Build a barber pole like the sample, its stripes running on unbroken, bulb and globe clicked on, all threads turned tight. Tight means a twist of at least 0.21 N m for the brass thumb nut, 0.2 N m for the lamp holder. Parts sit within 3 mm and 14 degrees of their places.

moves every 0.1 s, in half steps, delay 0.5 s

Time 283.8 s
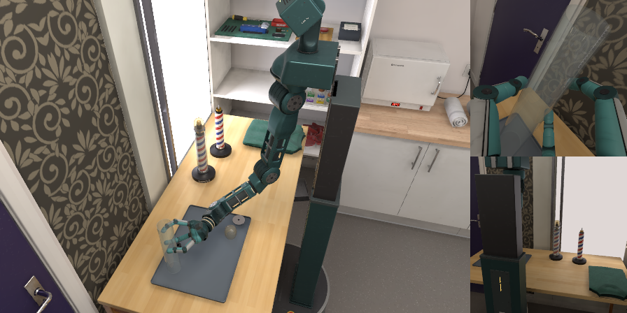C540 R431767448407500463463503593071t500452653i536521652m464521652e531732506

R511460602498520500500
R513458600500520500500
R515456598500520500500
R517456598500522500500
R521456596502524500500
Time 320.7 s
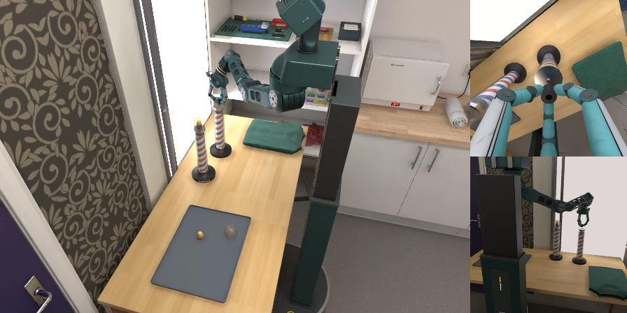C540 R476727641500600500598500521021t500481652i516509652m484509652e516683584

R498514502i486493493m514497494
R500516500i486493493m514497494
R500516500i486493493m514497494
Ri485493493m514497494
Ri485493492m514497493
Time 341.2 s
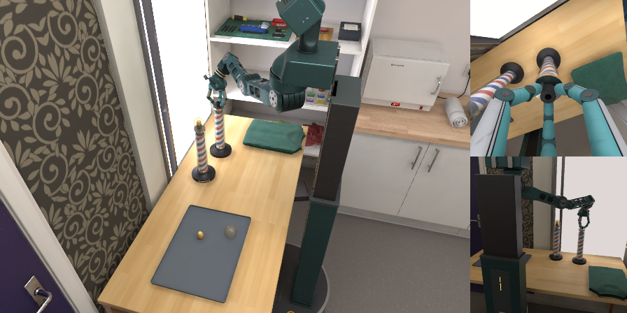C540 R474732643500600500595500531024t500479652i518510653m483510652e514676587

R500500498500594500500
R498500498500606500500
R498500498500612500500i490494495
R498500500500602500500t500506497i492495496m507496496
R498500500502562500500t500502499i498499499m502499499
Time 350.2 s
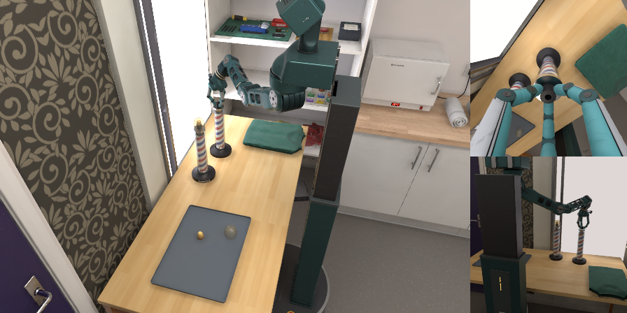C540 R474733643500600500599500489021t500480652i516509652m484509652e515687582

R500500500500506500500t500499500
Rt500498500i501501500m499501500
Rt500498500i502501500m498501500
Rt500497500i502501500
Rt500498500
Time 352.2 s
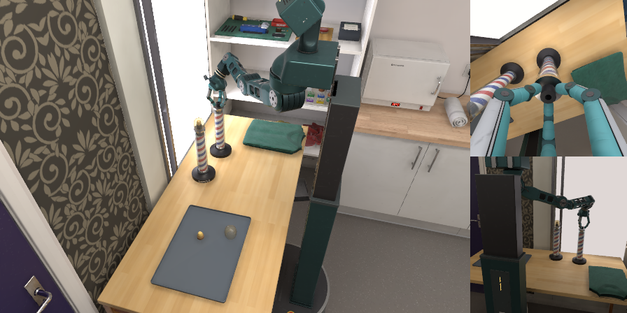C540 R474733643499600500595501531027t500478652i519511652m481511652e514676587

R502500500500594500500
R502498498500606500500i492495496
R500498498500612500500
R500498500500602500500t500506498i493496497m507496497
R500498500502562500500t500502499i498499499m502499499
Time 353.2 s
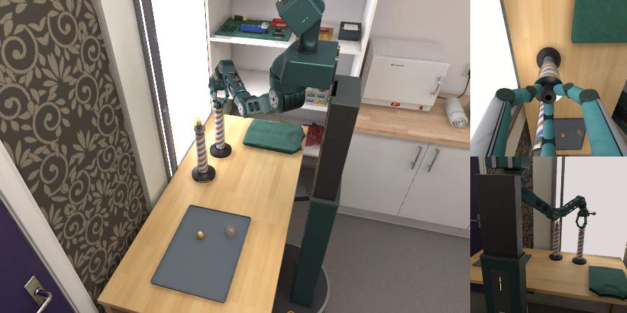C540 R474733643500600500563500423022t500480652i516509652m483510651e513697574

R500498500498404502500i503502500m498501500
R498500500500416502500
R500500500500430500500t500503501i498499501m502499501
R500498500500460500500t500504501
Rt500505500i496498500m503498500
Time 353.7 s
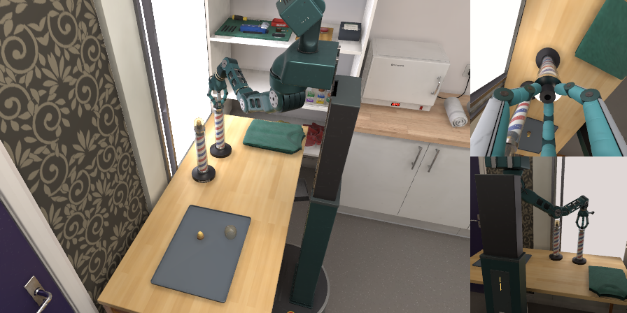C540 R474733643501600500596499473027t500477652i518510652m481511652e515693578

Rt500504499i496498499m503498499
R500500500500510500500t500506497i492495496m507496497
R500500500500538500500t500507497i491495496m507496497
R500500500500564500500i491495495m508496496
R500500498502582500500t500508496i491495495m509495495
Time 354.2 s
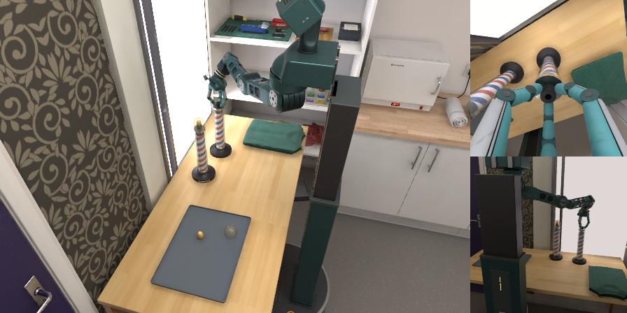C540 R474733643500600500595500531025t500479653i518510653m482510653e514675587

R500500498502598500500
R500500498500608500500t500509496i490494495
R500500500500610500500t500510495i489493494m510494495
R500498500500594500500t500506498i493496497m506496498
R500498500500554500500t500501500i499499500m501499500
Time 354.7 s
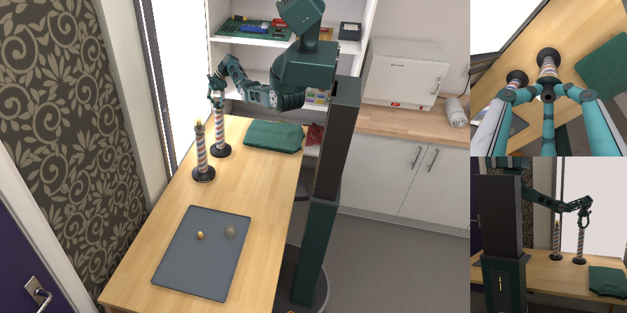C540 R474733643500600499600500499021t500481653i516509652m484509652e515684584

R500498500500502500500t500499500i501500500m499500500
R500500500500444500500t500498500i501501500
R500500500500404500500t500498499i501501499m499501499
R500500500500388500500t500498500i502501500m498501500
R500500500500390500500t500498500i502501500m497502500
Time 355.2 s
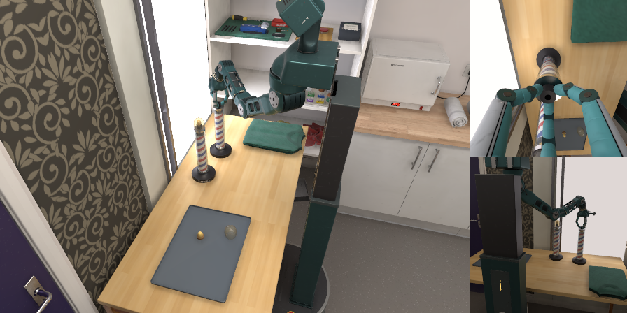C540 R474733643500600500563500422022t500480652i516509652m484509652e513697574

R500500502500404502500i502501500m498501500
R500498502500418502500i502501500m498501500
R500498500500436500500t500505500i496498500m503498501
R500498500500466500500i496498500m503498501
hold
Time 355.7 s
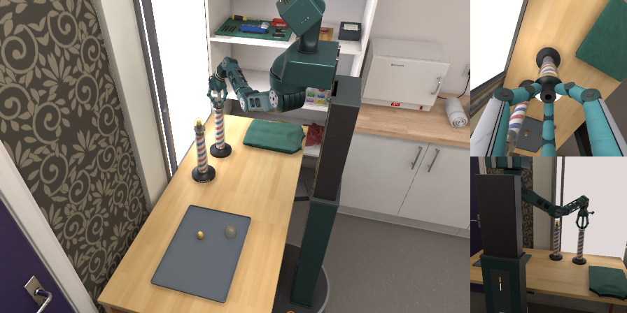C540 R474733643501600500597499476027t500477652i519511652m482511652e515693578

R502502500500502500500t500502499i498499499m502499499
R502502500500516500500t500506497i493496496m508496496
R502500500500544500500t500511495i487493493m513493493
R502500500500568500500t500511495m512493493
R502500498500586500500t500511495
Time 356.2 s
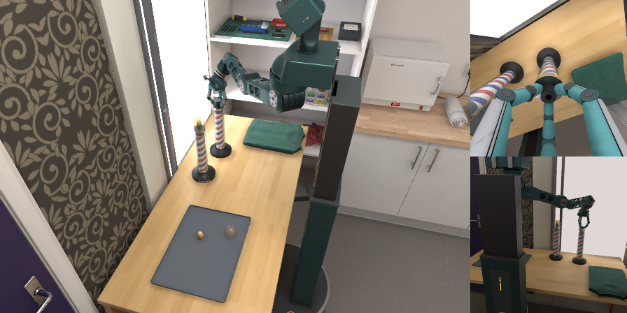C540 R474733643500600500595500532024t500479653i517510652m482510653e514675587

R502500498500598500500
R502500498500608500500
R500498498500612500500
R500498498500588500500t500505498i494496497m506497497
R500498498502546500500t500499500i500500501m501500500
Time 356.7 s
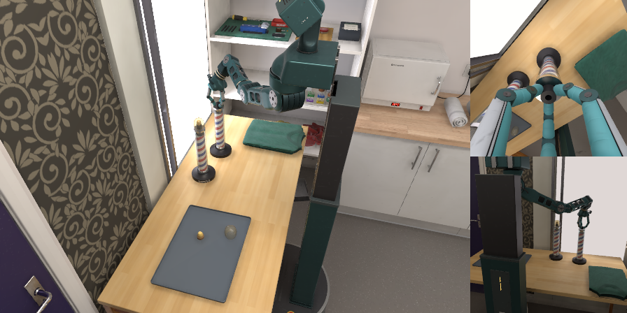C540 R474733643500600500600500496021t500481652i516509651m484509651e515685583

R500498498500514498500i501501500m499500500
Rt500498500i502501500
Rt500498500m499501500
R500502500500500500500t500498500i502501500m498501500
hold
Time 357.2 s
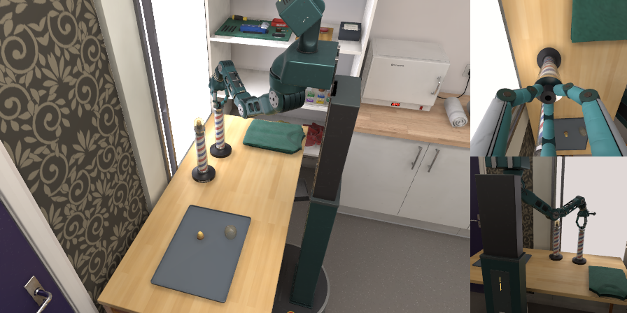C540 R474733643499600500562501421021t500481652i516509651m483510652e513698574

R500500498500476500500t500499500
R500500498500430500500t500499500i502501500m499501500
R500500500500424500500t500505500i497498501m503498501
R500498504500458500500t500505500i497498501
R500500502500490500500
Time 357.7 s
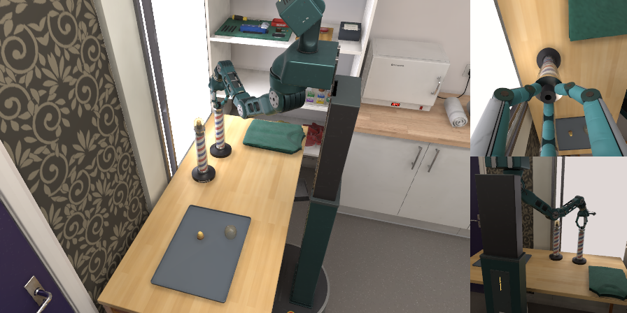C540 R474733643500600500560500420028t500477652i518511652m481511652e512698573

Rt500502499i497498498m503498498
R502500498500526500500t500505497i493496495m509495495
R502500498500566500500t500506496i492496495
R500500500500574500500t500503499i497498499m504498499
R500498500500544500500t500500501i501500501m498501501
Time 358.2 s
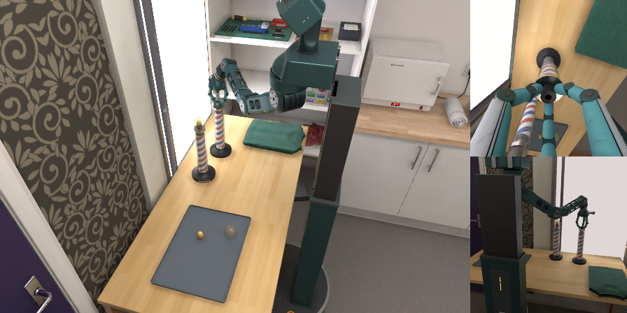C540 R474733643500600500587500451024t500480653i517510653m482510653e514695577

Rt500499501i502501501m498501501
Rt500498500i502501500m498501500
Rt500498500i502501500m497502500
Rt500497500i503502500m497502500
Ri503502500m497502500
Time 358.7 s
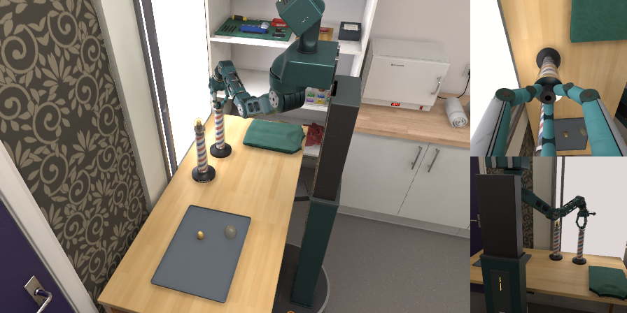C540 R474733643500600500562500421022t500480652i516509652m483510652e513698574

R500500500500480500500
R500500500500446500500
R502500500500420500500m501500500
R502498502500410502500
R500498502500430502500t500506500i496498501m505497500
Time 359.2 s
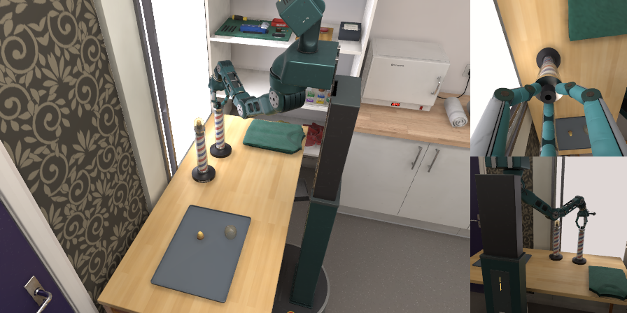C540 R474733643500600500560500420030t500476653i520511652m479512653e512698573

R500498502500466502500
Rt500506500i496498500m505497500
Rt500502499i498499499m501499499
R500500498500512500500t500510495i488493494m512493494
R500500498500530500500t500517491i479488487m521488487
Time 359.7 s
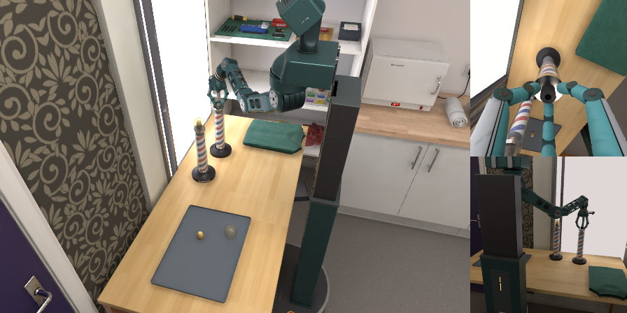C540 R474733643500600500594500466032t500476653i521512652m479512653e515694578

R500500500500540500500t500522487i474485482m526485482
R500498500500544500500t500523487i474485482m527485481
R500498500502546500500t500525486i473484481m528484480
R500498500502546500500
R500498500500544500500
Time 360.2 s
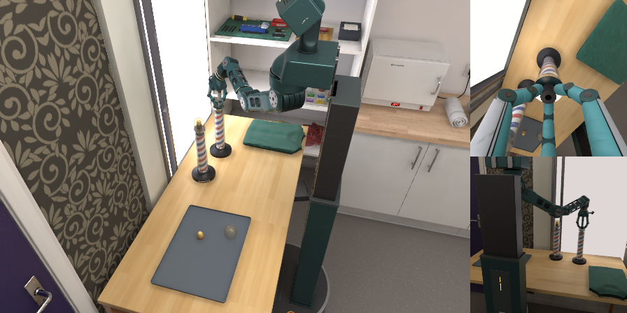C540 R474733643500600500595500468021t500481652i516509652m484509652e515692579

R500498500500544498500t500524486
R500496500500536498500
hold
R500498500500506500500
hold
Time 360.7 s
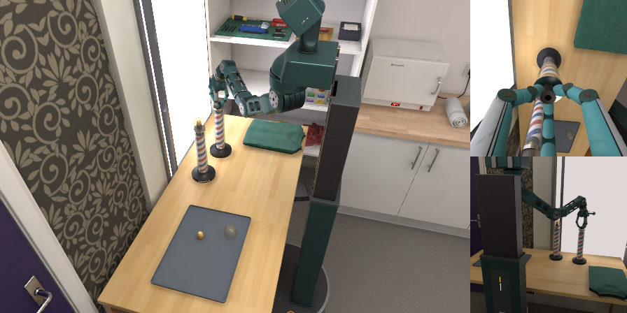C540 R474733643499600500575501433019t500482652i515509651m485509651e514697575

hold
Rt500513494i485491492m515491492
Rt500501500i499500500m501500500
Rt500499500i501500500m499500500
Rt500499500i501501500m499501500
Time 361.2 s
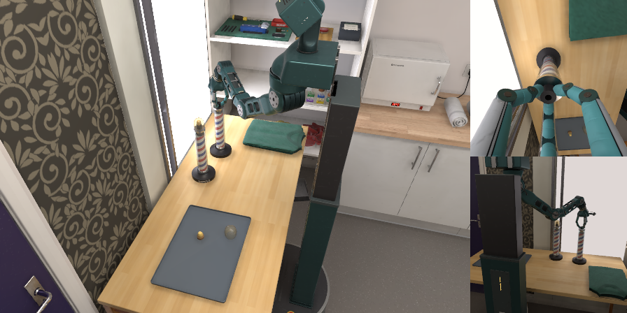C540 R474733643500600500560500420019t500482652i515509651m485509651e512698573

Rt500499499i501501499m499501499
Rt500498499i502501499m499501499
Rt500496499i503501499m497501499
Rt500497500i502501500
R500498500m498501500
R500490500t500499501i502501501m499501501e500490500
R500474500m499501501e500474500
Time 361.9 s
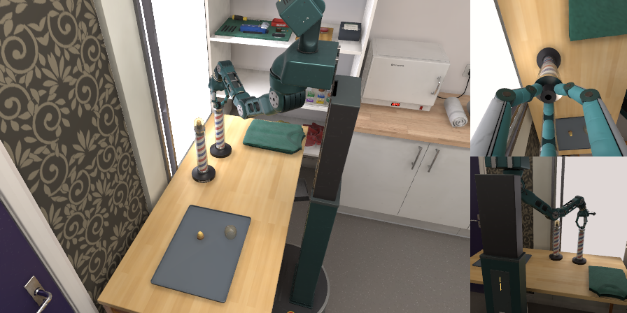C540 R474733643500600500560500420025t500479652i518510652m482510652e512698573

R500458500t500499500i502501501e500462500
R502452498t500499500e500458500
R502454498e500458500
R500466500m499500500e502462498
R500484500e502476498
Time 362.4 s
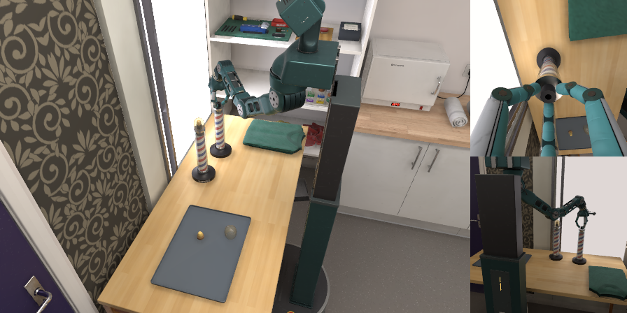C540 R474732643500600500560500420031t500475652i520512651m479512651e512697574

hold
hold
hold
hold
R500498488500498500500
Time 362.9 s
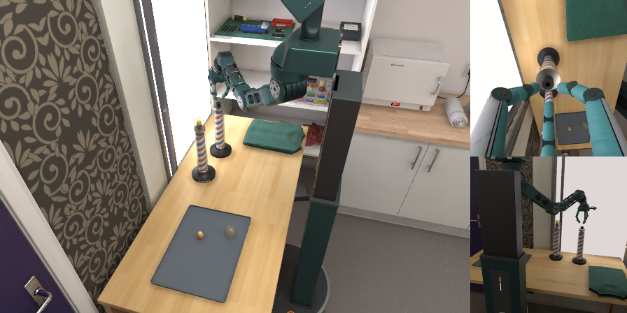C540 R474721643500600500560500420034t500474652i522512652m478513652e512686574

R502500472500494500500
R506516446498488498500t500504499i496497499m504497499
R511532424498484498500t500501500i500500501m501500500
R515544410498482498500t500504499i495497498m505497498
R517550406498482498500t500499501i502501501m499501501
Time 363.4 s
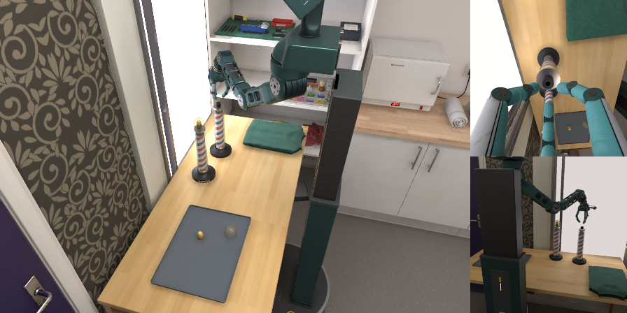C540 R474721643500600500560500420034t500474652i522512652m478513652e512685573

R517552404496482498500
R519552406498482498500i503502501
R519552406498482498500t500499500
R517554406498482498500
R515552406500482498500
